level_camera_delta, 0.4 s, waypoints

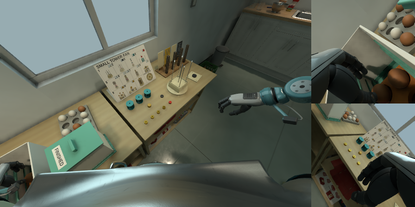R 336 422 249, -2 100 3, -89 -3 46, 25, tips 15 27 125, 21 67 125, 5 67 125. L -579 539 6, -15 99 0, 63 9 -77, 44, tips 15 -17 125, 22 -77 126, 4 -76 125. Base. Head -3 55. Camera 674, 0 82 58, 100 0 0

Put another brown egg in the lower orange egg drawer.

R500500500500500500501t500500499i500500500m500500500 L515423577504518500501t500500500i500501500m500500500
